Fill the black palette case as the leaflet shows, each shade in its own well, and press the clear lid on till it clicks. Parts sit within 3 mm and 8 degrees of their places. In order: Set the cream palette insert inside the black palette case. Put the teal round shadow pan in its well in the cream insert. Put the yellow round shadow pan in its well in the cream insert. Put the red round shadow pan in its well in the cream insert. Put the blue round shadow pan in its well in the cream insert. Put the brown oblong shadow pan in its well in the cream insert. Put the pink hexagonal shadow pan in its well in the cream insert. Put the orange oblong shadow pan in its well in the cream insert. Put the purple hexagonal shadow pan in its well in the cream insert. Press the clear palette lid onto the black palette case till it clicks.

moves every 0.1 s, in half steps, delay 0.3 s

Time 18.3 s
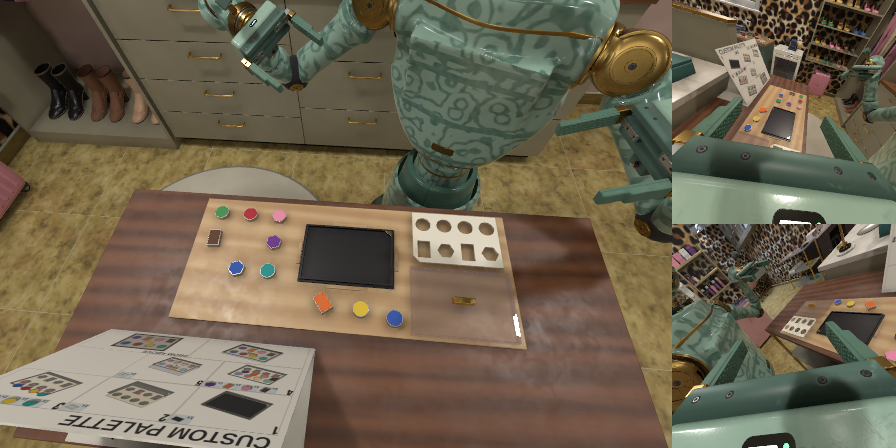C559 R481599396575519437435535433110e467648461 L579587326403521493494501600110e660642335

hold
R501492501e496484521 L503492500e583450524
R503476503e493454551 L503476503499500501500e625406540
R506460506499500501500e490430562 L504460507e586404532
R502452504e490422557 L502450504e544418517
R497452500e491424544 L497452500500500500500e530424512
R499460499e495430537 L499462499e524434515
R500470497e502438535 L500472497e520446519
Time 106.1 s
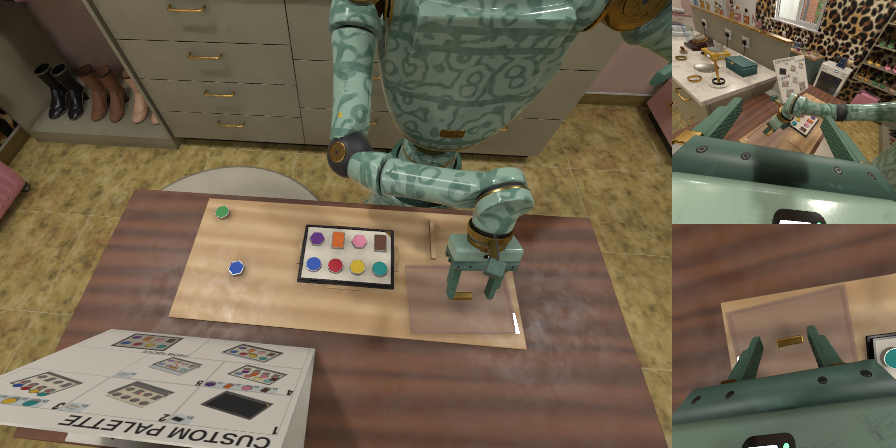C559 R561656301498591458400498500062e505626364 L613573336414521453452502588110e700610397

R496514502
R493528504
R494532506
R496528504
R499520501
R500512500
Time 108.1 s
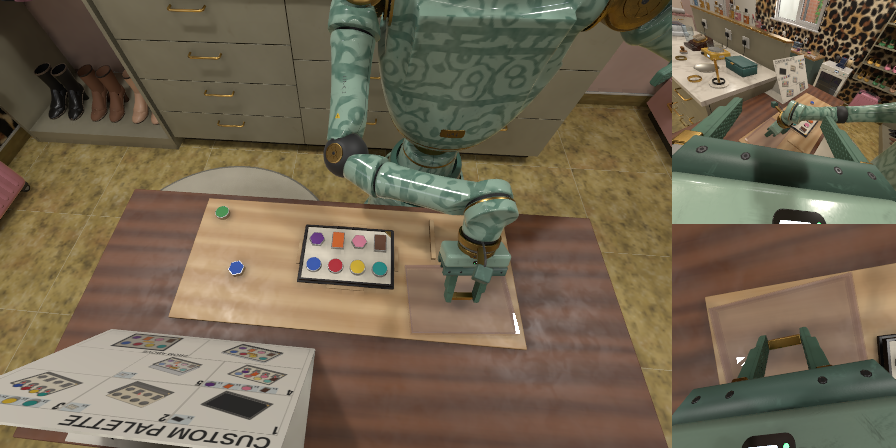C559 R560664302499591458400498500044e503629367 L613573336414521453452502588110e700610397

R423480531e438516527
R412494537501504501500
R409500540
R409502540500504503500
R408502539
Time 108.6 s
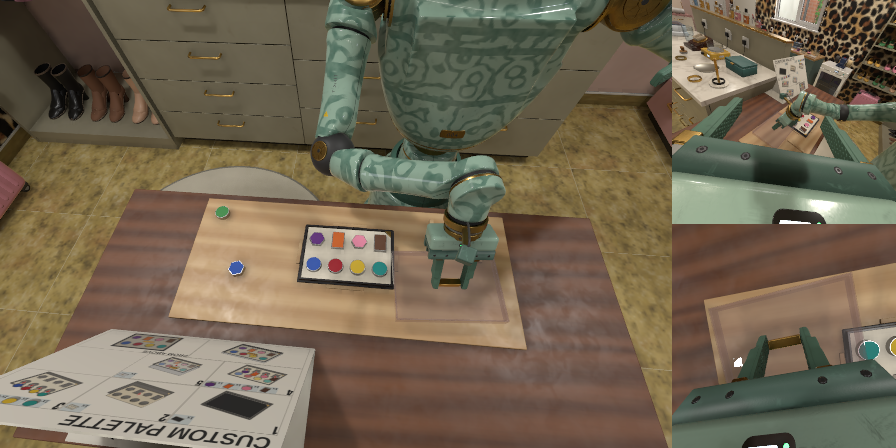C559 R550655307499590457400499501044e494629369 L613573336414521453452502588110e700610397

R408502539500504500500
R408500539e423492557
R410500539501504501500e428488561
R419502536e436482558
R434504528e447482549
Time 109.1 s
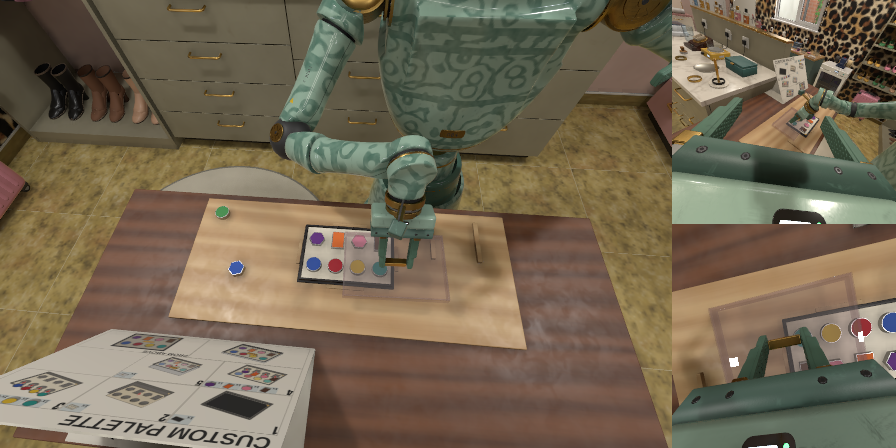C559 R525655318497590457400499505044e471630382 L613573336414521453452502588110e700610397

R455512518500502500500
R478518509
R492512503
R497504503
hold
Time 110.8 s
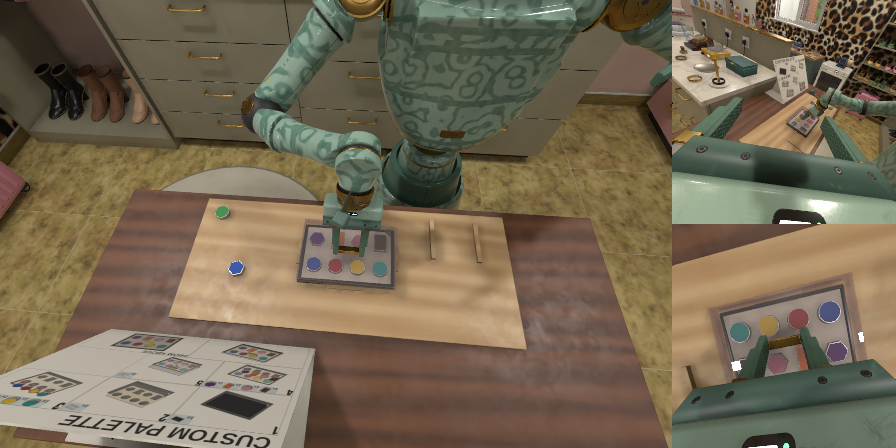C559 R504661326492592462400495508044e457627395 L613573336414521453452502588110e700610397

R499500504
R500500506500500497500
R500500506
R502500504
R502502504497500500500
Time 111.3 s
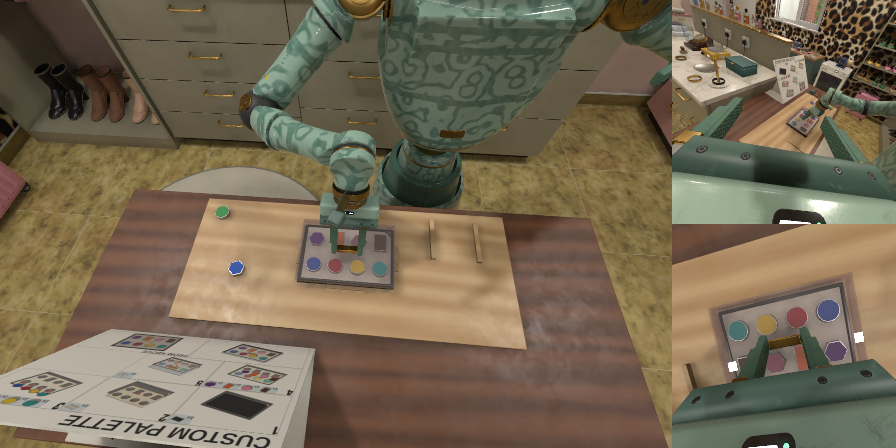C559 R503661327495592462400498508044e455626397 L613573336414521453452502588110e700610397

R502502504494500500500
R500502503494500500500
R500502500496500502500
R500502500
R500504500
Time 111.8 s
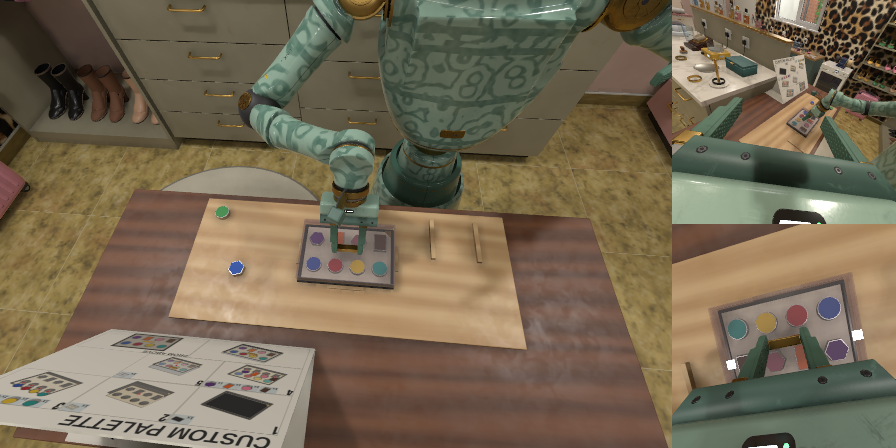C559 R503662328495591459400498508044e455627399 L613573336414521453452502588110e700610397

hold
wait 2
R500502500
R500508500
R500510500
R500514500499500501500
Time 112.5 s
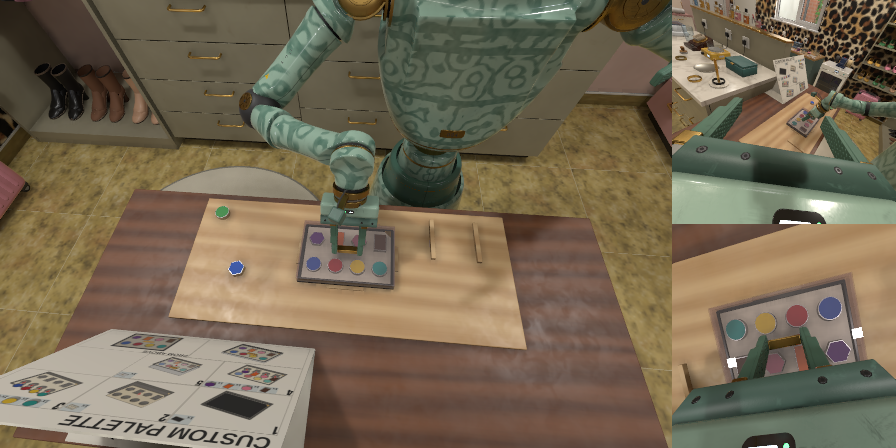C559 R503663328495591458400498508044e455627400 L613573336414521453452502588110e700610397

hold
hold
R500506500
R500500500
R500494500
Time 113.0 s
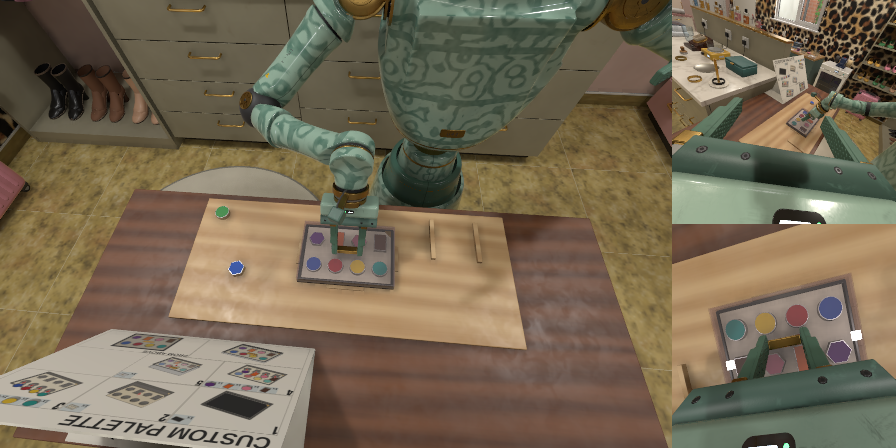C559 R503663328495590457400498508044e455628401 L613573337414521453452502588110e700610397

R500488500
hold
hold
hold
hold
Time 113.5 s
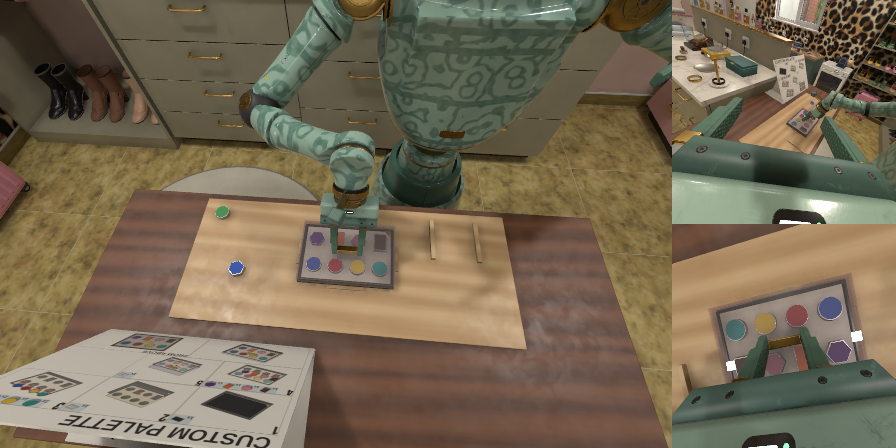C559 R503663327495591458400498508044e455627400 L612573336414521453452502588110e700610397

hold
R501498501
R501502501500500500515
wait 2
R499500501
R499498501
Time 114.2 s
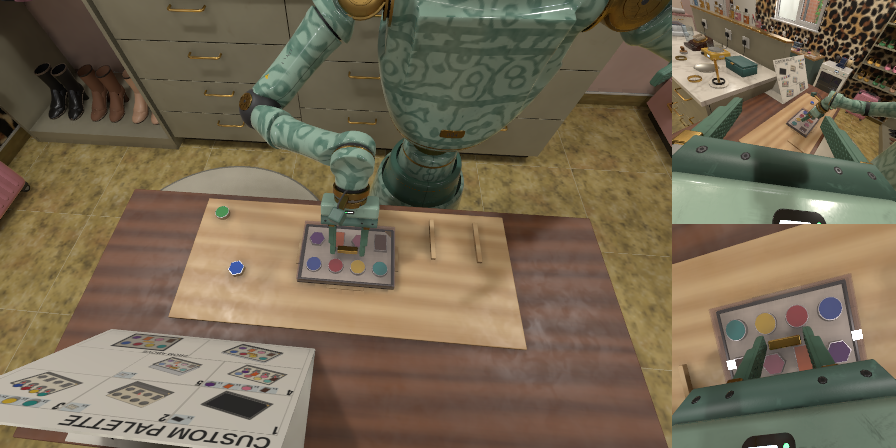C559 R503663327495590458400498508059e455627400 L613573336414521453452502588110e700610397

R499476501
R496452504
R472440515e472468506
R447438527e453452529
R432442537e442438547
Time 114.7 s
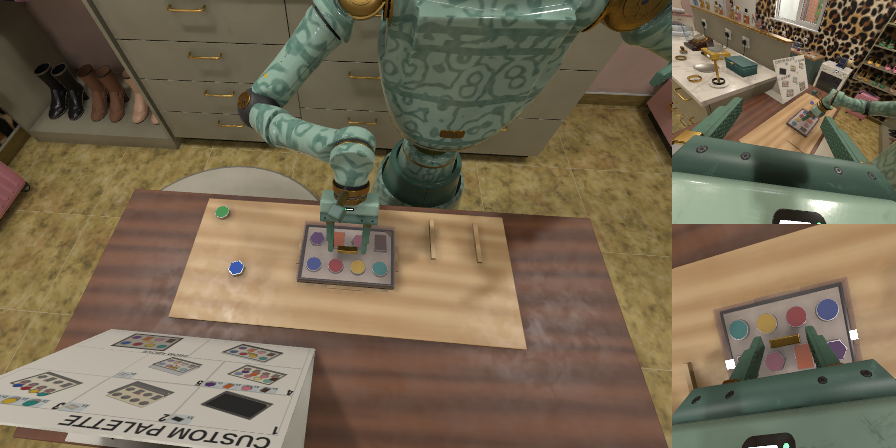C559 R503659328495590458400498508059e454626399 L613573336414521453452502588110e700610397

R427448538
R438458533
R455470524
R473484513
R492494506500500500500
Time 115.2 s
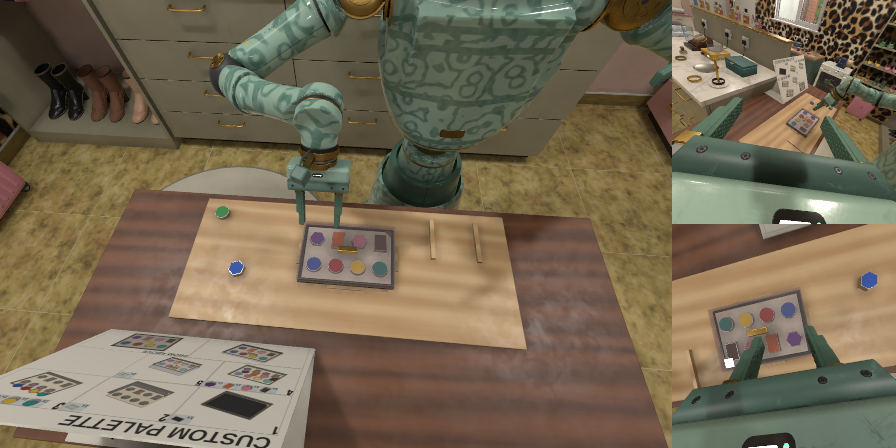C559 R487644336495590457400498508059e442612408 L612573336414521453452502588110e700611397

R499500501
hold
hold
hold
hold
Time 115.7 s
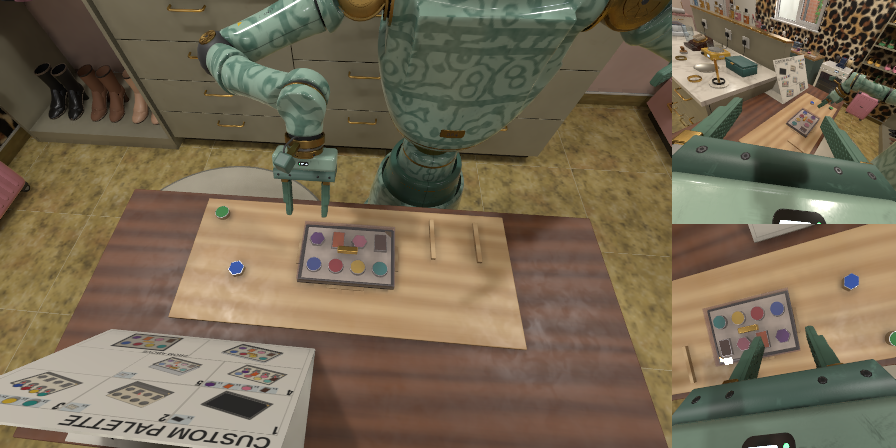C559 R483641338495590458400498508059e437604414 L613573336414521453452502588110e700610397

hold
hold
hold
hold
hold
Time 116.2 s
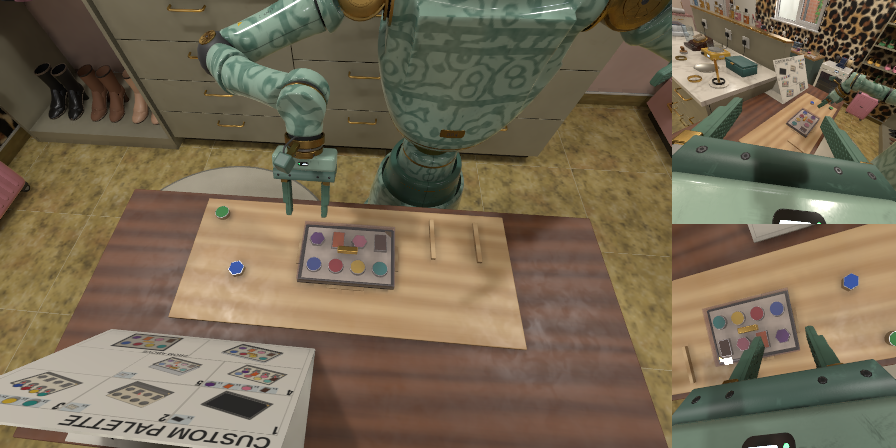C559 R483641338495590458400498508059e437604414 L613573336414521453452502588110e700610397

done
